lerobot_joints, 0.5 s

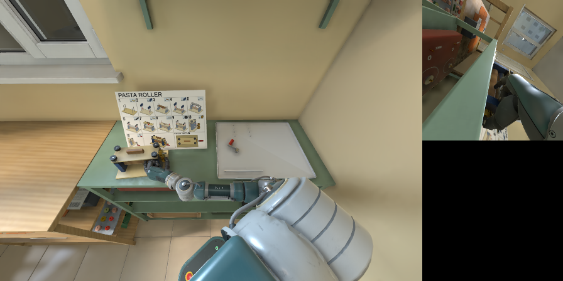R joints 7 32 -47 107 -59 -32 8, 543 -71 47, 92 -35 -16, 37 92 10, 49, tips 14 6 124, 14 97 124, 6 44 72, -10 40 66, -22 39 59. Torso joints 722. Base. Head -39 50. Camera 106 -49 620, 50 -40 -77, -63 -78 0
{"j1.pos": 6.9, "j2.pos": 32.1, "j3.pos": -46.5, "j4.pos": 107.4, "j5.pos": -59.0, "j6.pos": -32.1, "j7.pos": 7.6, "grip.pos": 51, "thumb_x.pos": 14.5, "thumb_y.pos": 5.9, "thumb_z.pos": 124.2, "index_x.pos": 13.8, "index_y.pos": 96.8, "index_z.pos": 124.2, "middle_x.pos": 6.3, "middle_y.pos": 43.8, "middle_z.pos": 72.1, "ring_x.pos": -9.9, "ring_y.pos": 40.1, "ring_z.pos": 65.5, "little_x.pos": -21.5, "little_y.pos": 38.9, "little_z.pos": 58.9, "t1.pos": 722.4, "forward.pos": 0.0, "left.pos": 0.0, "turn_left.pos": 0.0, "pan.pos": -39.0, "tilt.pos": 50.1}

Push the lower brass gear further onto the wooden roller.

{"j1.pos": 7.7, "j2.pos": 31.7, "j3.pos": -46.1, "j4.pos": 106.1, "j5.pos": -58.2, "j6.pos": -33.1, "j7.pos": 7.1, "grip.pos": 23, "thumb_x.pos": 17.3, "thumb_y.pos": 46.6, "thumb_z.pos": 116.4, "index_x.pos": 18.4, "index_y.pos": 49.4, "index_z.pos": 118.3, "middle_x.pos": 6.3, "middle_y.pos": 43.7, "middle_z.pos": 66.7, "ring_x.pos": -9.9, "ring_y.pos": 40.0, "ring_z.pos": 60.3, "little_x.pos": -20.5, "little_y.pos": 39.9, "little_z.pos": 54.6, "t1.pos": 722.2, "forward.pos": 0.0, "left.pos": -0.1, "turn_left.pos": 0.0, "pan.pos": -38.9, "tilt.pos": 50.1}
